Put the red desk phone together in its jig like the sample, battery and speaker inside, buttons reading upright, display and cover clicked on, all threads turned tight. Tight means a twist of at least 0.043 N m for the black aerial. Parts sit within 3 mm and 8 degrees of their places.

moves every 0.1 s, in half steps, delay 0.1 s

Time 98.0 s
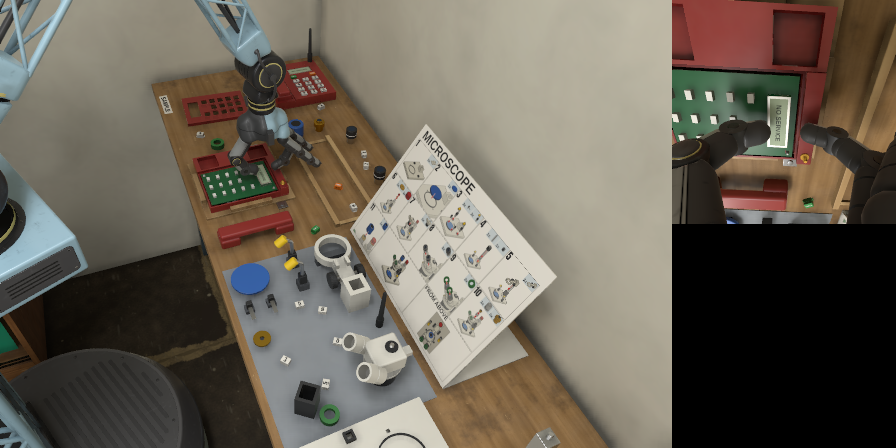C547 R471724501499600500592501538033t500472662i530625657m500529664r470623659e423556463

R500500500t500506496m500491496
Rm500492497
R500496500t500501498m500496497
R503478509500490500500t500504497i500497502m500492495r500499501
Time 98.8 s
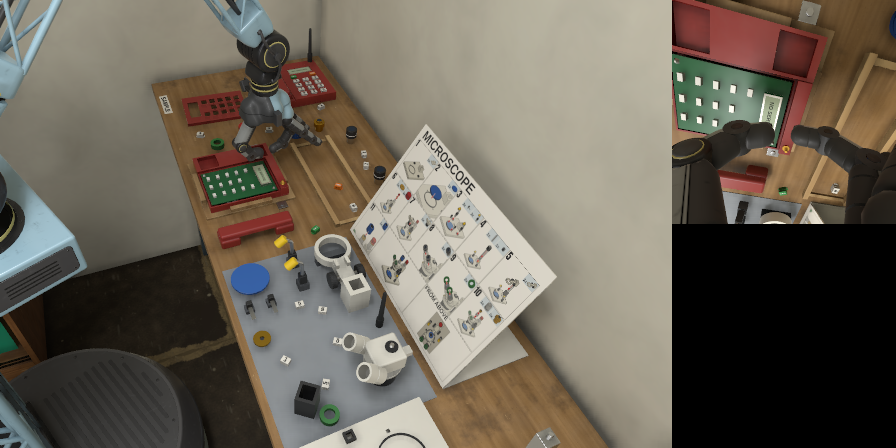C547 R474717509499600499577501564016t500478657i530624657m500517659r470622659e424554461

R526496560500426500500m500503501
R525498562501426498500
R527498564501428498500
R525498564502428501500
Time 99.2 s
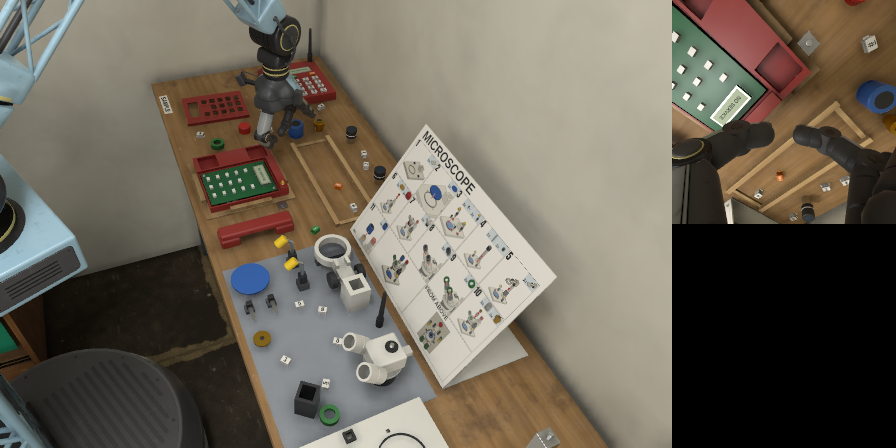C547 R479716522500600498532502595018t500478658i530624657m500520660r470622659e430560462

R525498562502428501500
R525500562502428501500
R525498562502428499500
R525498562502426499500
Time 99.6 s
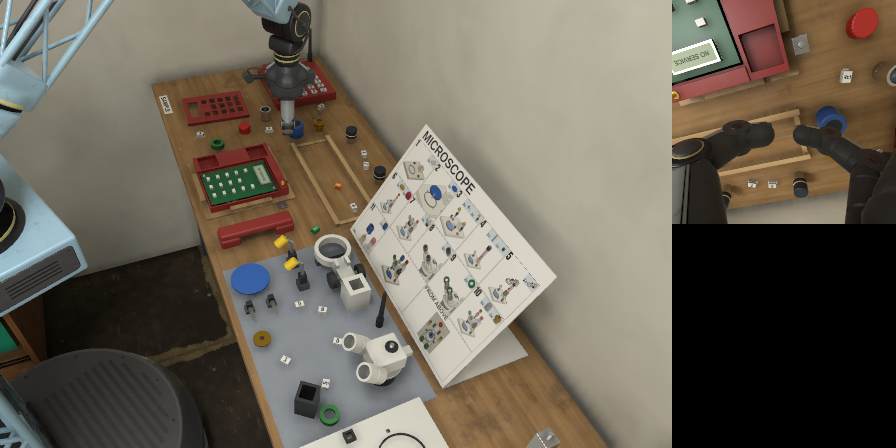C547 R484716535500600499480501598019t500478658i530625657m500520660r470622659e438568463

R525498562502426501500
R525500564502428501500
R525500564502428499500
R525502562502428499500
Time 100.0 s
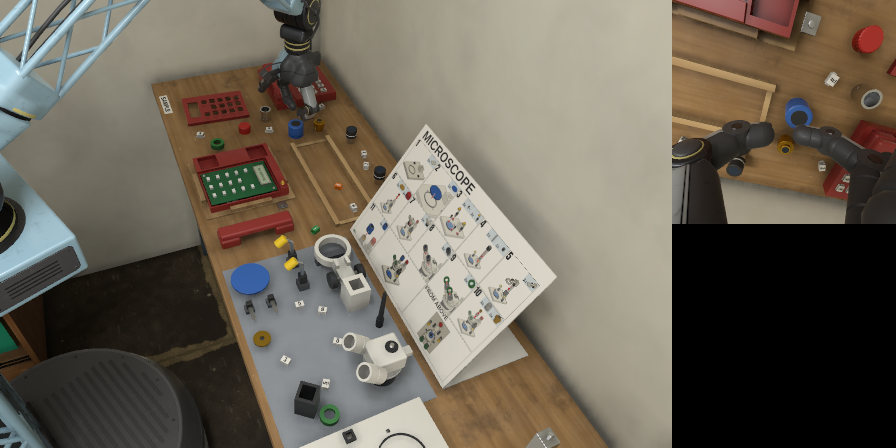C547 R490716548500600499432500574019t500478658i530625657m500520660r470622659e446578465

R523506563500426500500
R525510564500426500500
R525510564502428501500
R525508562502428499500
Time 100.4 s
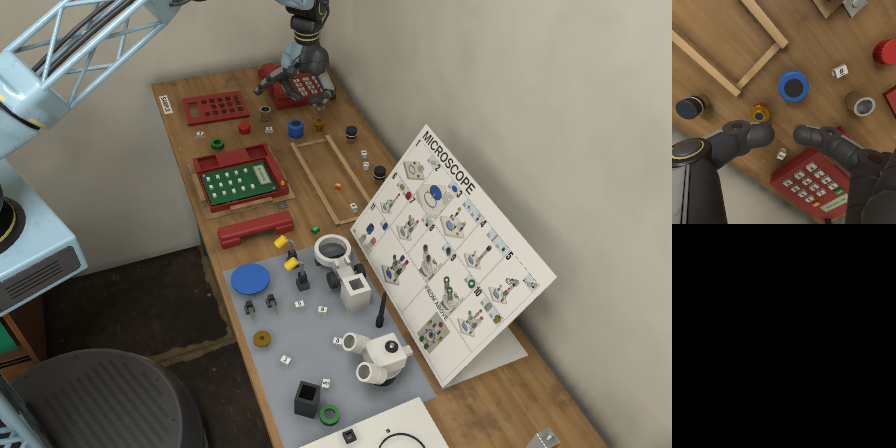C547 R495717562499600499404500528019t500478658i530625657m500520660r470622659e452592470

R525508562502426499500
R525510564502426501500
R525512564502428501500
R522520559501434498500
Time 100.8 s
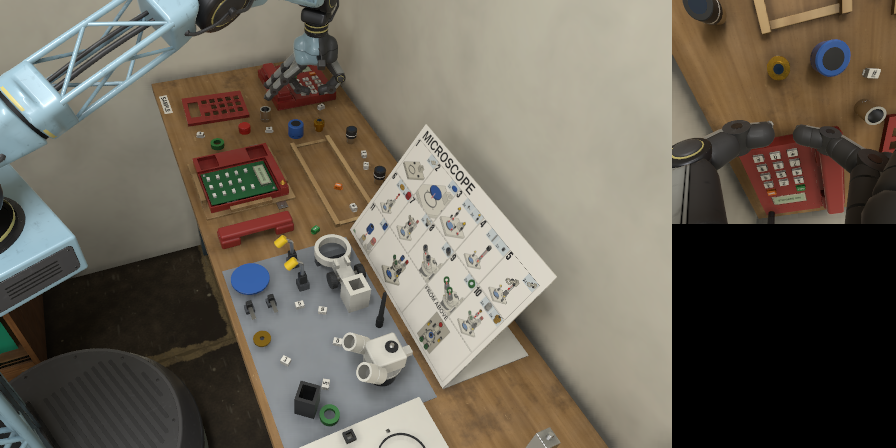C547 R501719574499600499403499475019t500478658i530625657m500520660r470622659e454609477

R518528551501444498500
R513536535502462499500
R507540519502480499500
R503524505501492498500
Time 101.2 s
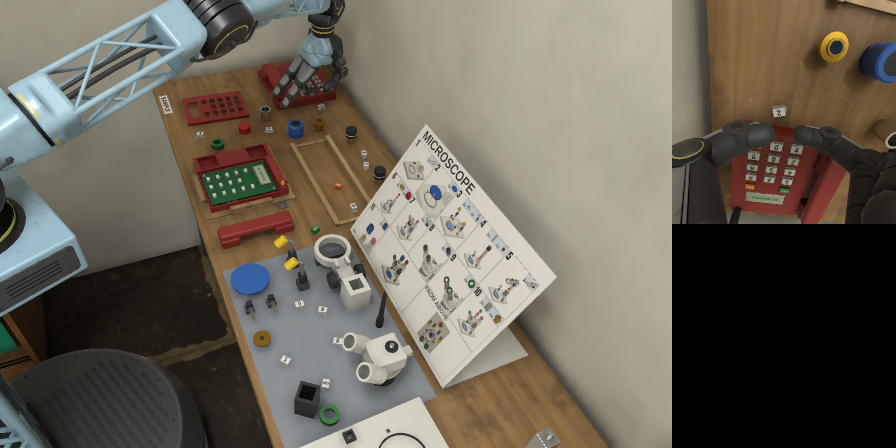C547 R504726582499600499415499448019t500478658i530625657m500520660r470622659e452624484

R499508502
hold
hold
R500500500
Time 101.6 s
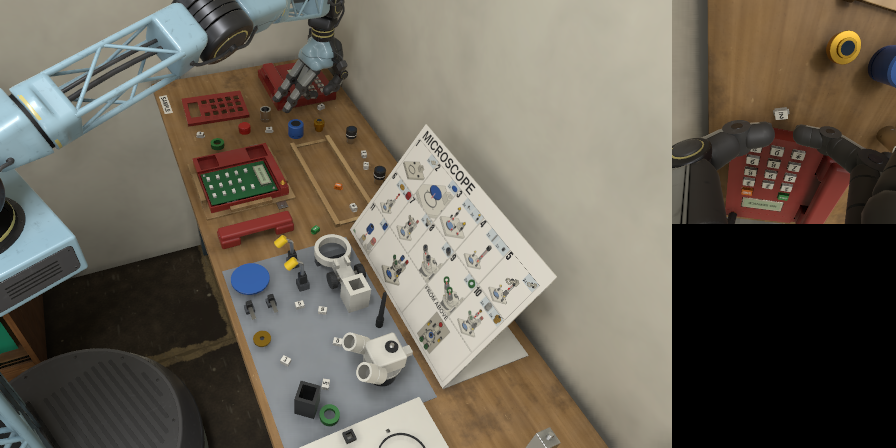C547 R504727582500600499415499447019t500478658i530625657m500520660r470622659e452625484

R500506500
R500510500
R502512501
R502510501
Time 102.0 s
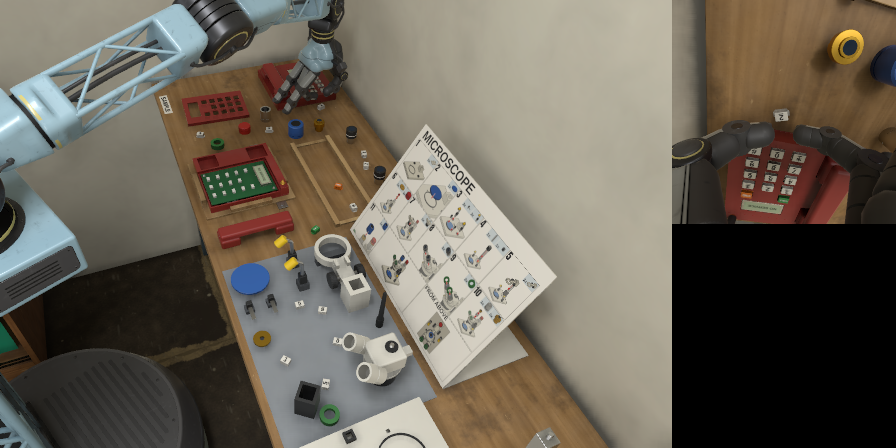C547 R504729582500600499415499447019t500478658i530625657m500520660r470622659e452626485

R502510499
R501512498
R502512499
R502512501
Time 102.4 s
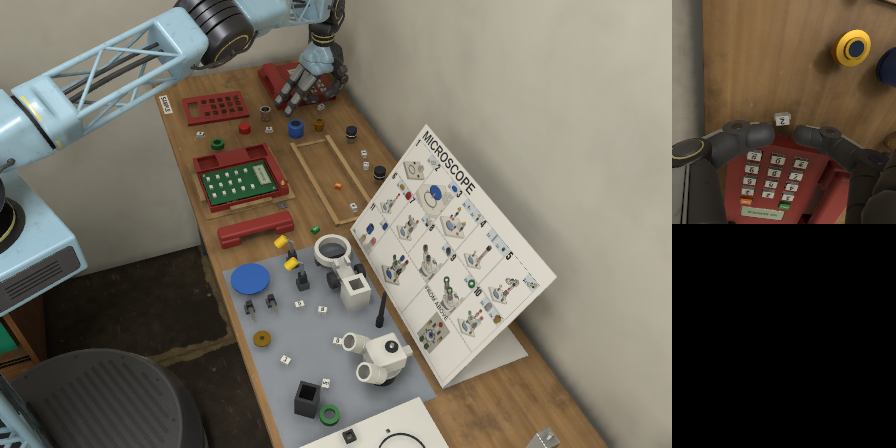C547 R504731582500600499415499447019t500478658i530625657m500520660r470622659e452628485

R500512500
R500512500
R500512500
R500512500
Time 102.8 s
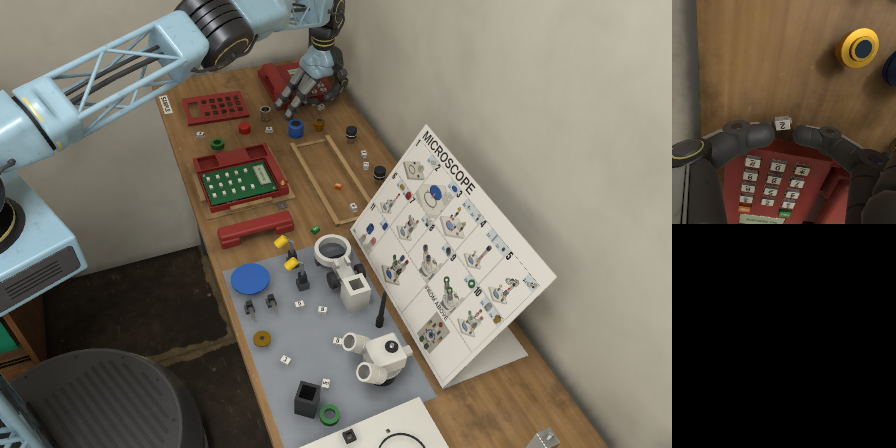C547 R504734582500600499415499447019t500478658i530625657m500520660r470622659e452629485

R500510500
R502508499
R502506501
R500504500
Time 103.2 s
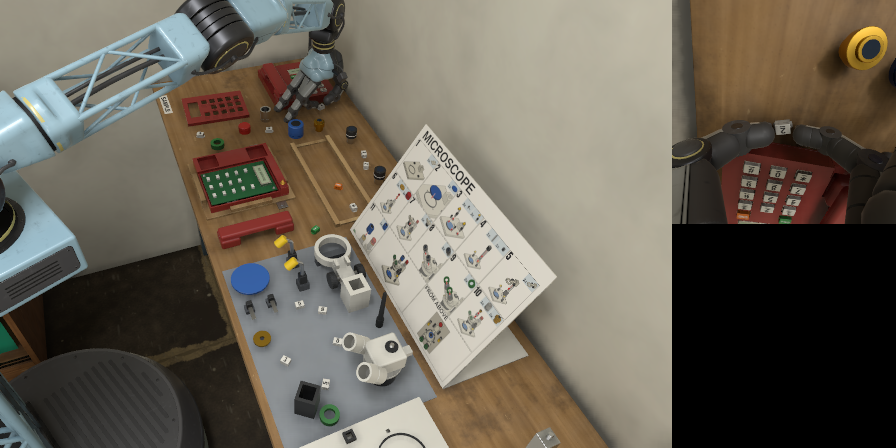C547 R504736582500600499415499447019t500478658i530625657m500520660r470622659e452631486

hold
hold
Rt500502500m500499500r500502498
Rt500506500m500495500
hold
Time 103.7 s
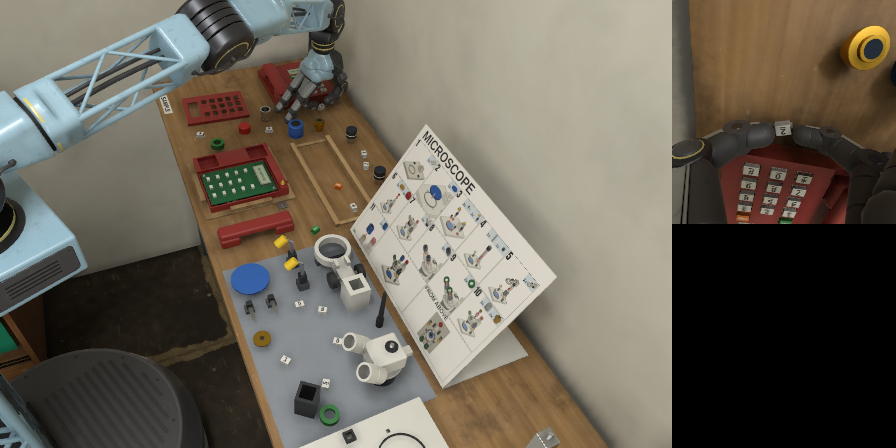C547 R504736582500600499415500447016t500479658i530625657m500518660r470622660e452631486

Rm500495500r500503497
Rt500503500m500495500
Rt500499499i500499501m500498499r500503497
Rt500499499i500497503r500501499
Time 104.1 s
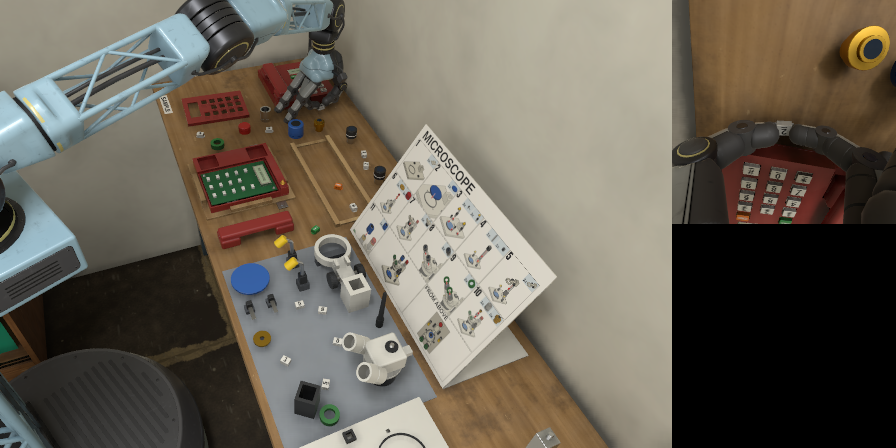C547 R504736582500600499415500447010t500482658i530624657m500515661r470621660e452631486

Ri500496503r500500499
Rt500502499i500495504m500498499r500500499
Ri500495504r500501499
hold
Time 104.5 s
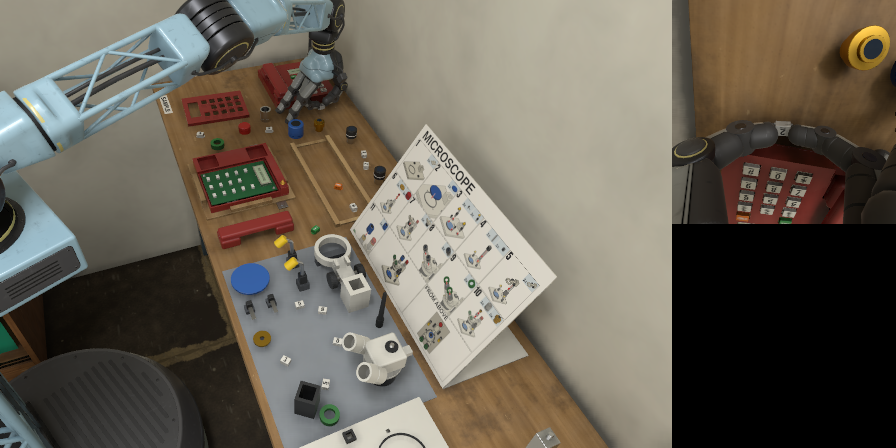C547 R504736582500600499415499447010t500482658i530619661m500515660r470616664e452631486

R500494500i500497503r500503497
R499474498i500496503m500497499r500502498
R496452493502502501500i500495504
R487442473502514501500i500495504r500503498
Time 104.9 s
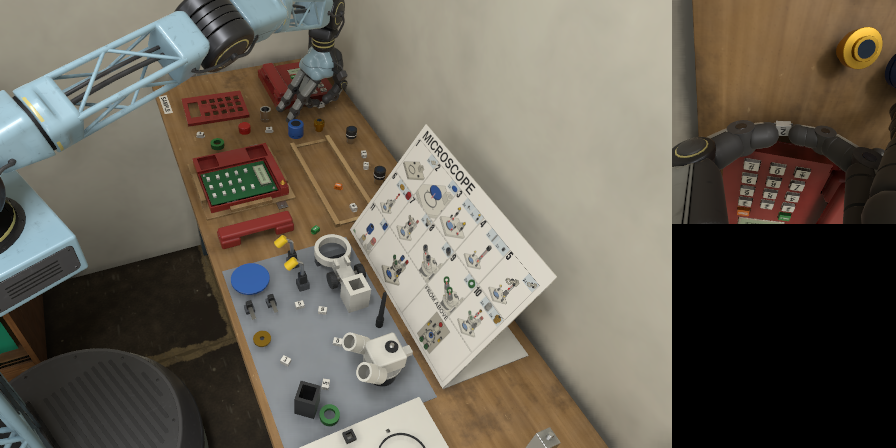C547 R504731582500600500415500447010t500482658i530615665m500515660r470614666e453626484

R474450453499526502500i500496503
R467462436498536501500
R460474425498544501500
R455484413499548504500
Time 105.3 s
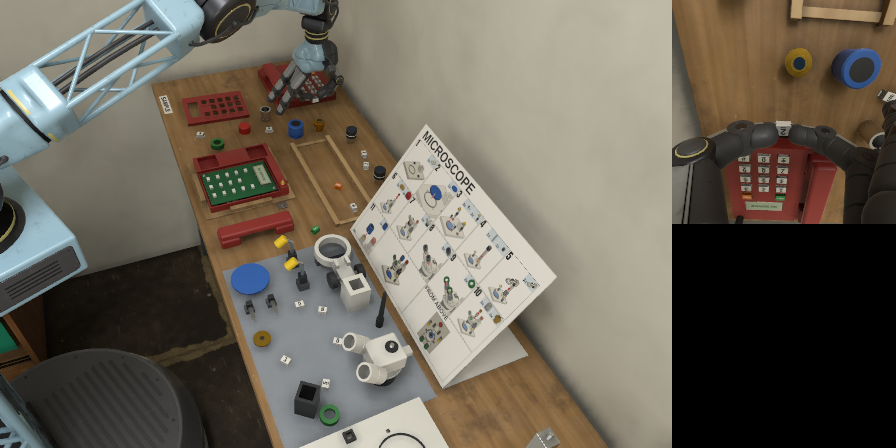C547 R497723570500600500405500470010t500482658i530611668m500515660r470616664e455604474

R451486406499552504500
R449484404499554504500
R449482404499554504500
R449484404499554504500
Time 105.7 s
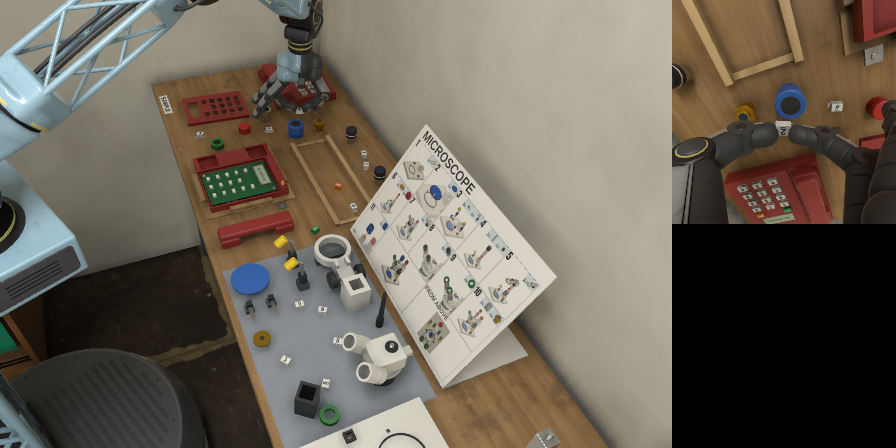C547 R487720550499600501400498508010t500482658i530611668m500515660r470616664e452583462

R448490403499556504500
R448494403499556504500
R448496403499556504500
R450498402499554504500
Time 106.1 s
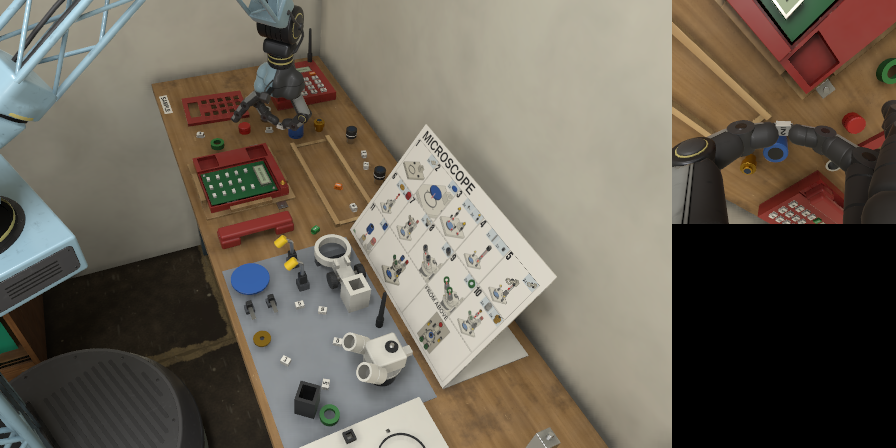C547 R476718530497600502412497547010t500482658i530611668m500515660r470616664e445566453

R448500403501554504500
R448498403501556504500
R448498403499556502500
R451502406499552502500
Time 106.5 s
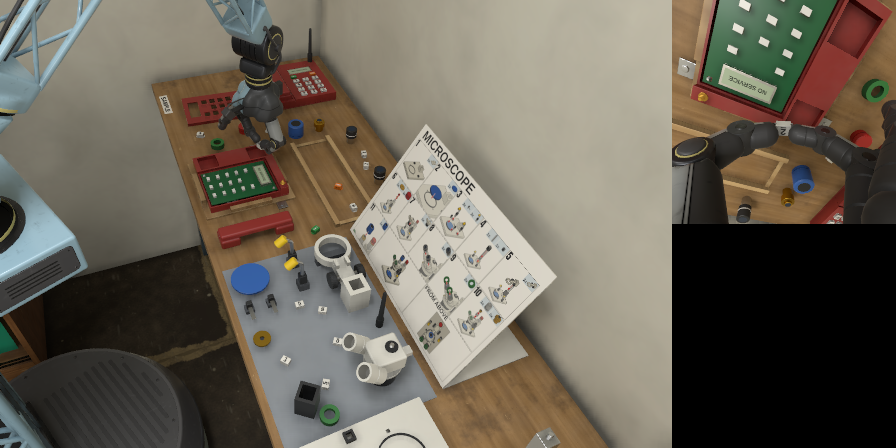C547 R465718510497600505438495578010t500482658i530611668m500515660r470616664e436554446

R455514420499546502500
R467526436499536502500
R478536462499522502500
R491534481499510502500
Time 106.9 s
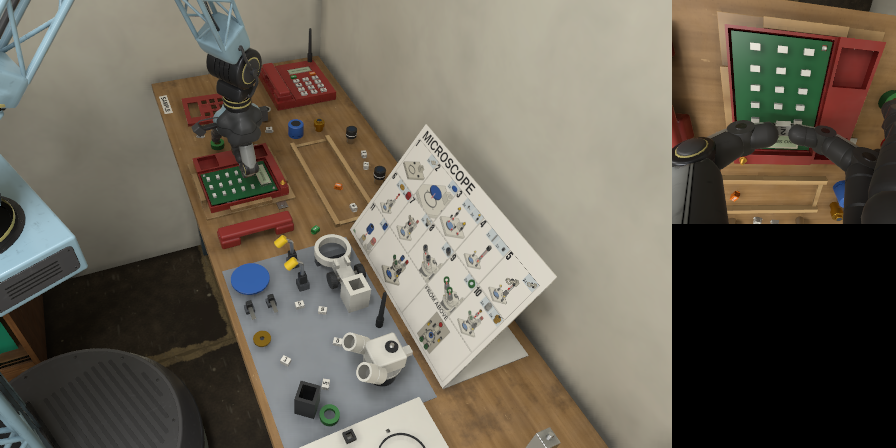C547 R457723496498600506461494592010t500482658i530611668m500515660r470616664e432550445

R498520493
hold
hold
hold
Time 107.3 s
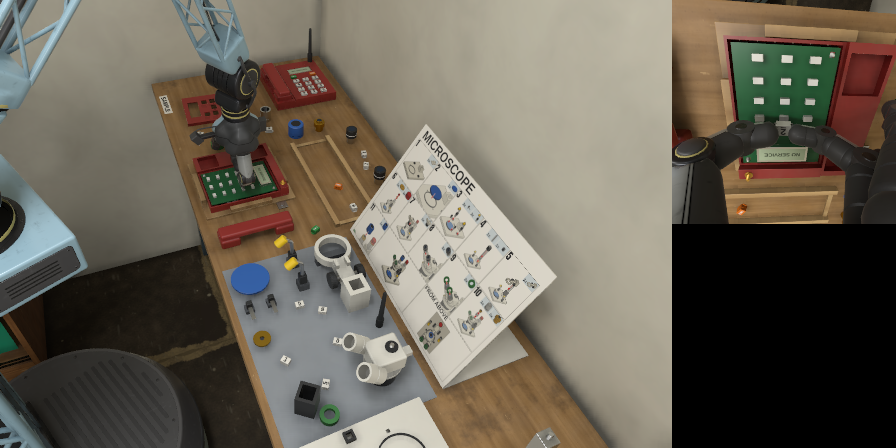C547 R457725495497600506462494592010t500482658i530611668m500515660r470616664e433552446

R500502500i500499500m500496498r500499500
R496504501i500498501
R494508500
R496510501i500499501
R498510499
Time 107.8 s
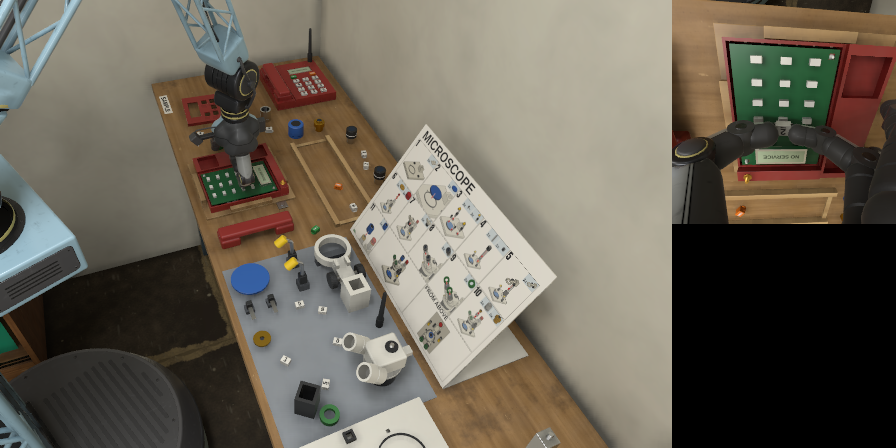C547 R456726495497600506462494592010t500482658i530609668m500515660r470610669e434552447

R500508500
R500508500
R500510500
R500510500
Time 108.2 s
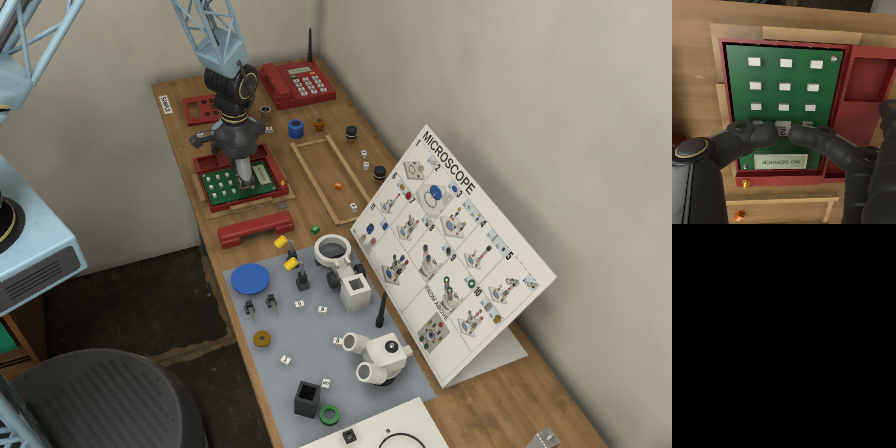C547 R456728495497600506462494592010t500482658i530609669m500515660r470610669e434554448

R500506500
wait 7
Rt500502500i500499500r500505496
Rt500501500m500498499r500502498
Rt500499500i500501500m500501500r500501500
Ri500501500
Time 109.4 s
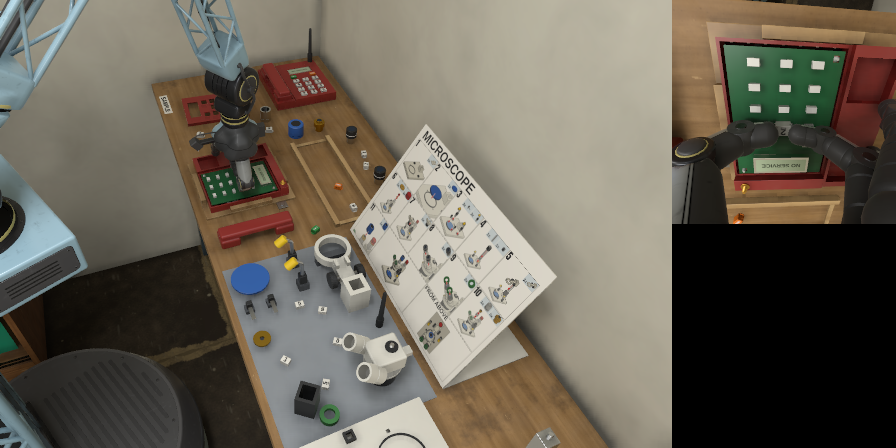C547 R456729495497600506462494592010t500482658i530608669m500515660r470608670e435554449

hold
Rt500498500m500502500r500501500
Rt500496500i500507495m500505500r500507495
Rt500497500i500511492r500510492
